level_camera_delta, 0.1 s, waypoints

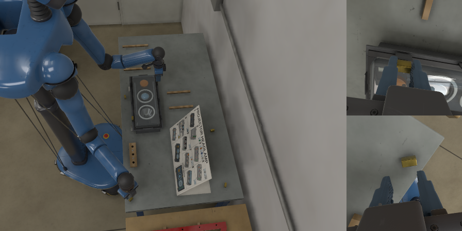R -148 1535 420, 0 100 1, -69 1 -73, 40. L -17 1454 1141, -1 100 -1, 13 -1 -99, 23. Base. Camera 1587, 5 86 51, 100 -6 0

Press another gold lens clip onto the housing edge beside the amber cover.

R501503482499504500500 L500500500500500500478 B500500500
